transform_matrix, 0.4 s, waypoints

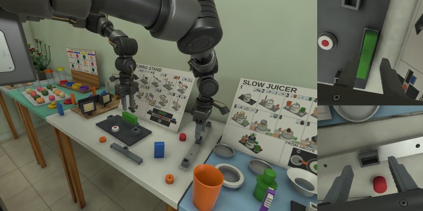R 635 -255 63, 0 0 -100, -94 -34 0, 58. L 481 79 105, 1 0 -100, 98 18 1, 34. Base. Camera 109 -587 448, 60 69 -41, 76 -64 2
right matrix: 0.336 -0.942 0.001 0.635 -0.942 -0.336 -0.002 -0.255 0.002 0.000 -1.000 0.063; gripper: 0.058
left matrix: -0.178 0.984 0.008 0.481 0.984 0.178 0.000 0.079 -0.001 0.007 -1.000 0.105; gripper: 0.034
base: 0.000 0.000 0.000

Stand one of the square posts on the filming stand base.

right matrix: 0.335 -0.942 0.002 0.635 -0.942 -0.335 -0.003 -0.254 0.003 -0.001 -1.000 0.063
left matrix: -0.226 0.974 0.002 0.500 0.974 0.226 0.002 0.195 0.001 0.003 -1.000 0.163; gripper: 0.037
